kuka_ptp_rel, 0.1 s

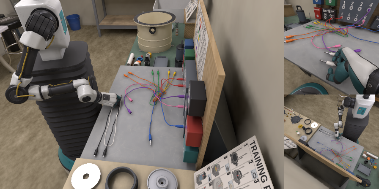R joints -39 17 128 29 -42 24, 267 -194 791, 10 53 -84, 98 -18 1, 14, tips 17 27 107, 17 67 107, 6 44 74, -10 41 66, -21 39 60. Torso joints 379. Base. Camera 340 -1115 1583, 9 76 -64, 99 -16 -5

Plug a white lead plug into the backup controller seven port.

PTP_REL {A1 -0.03, A2 -0.12, A3 -0.33, A4 0.18, A5 0.28, A6 -0.35}
GRIP(14.5)
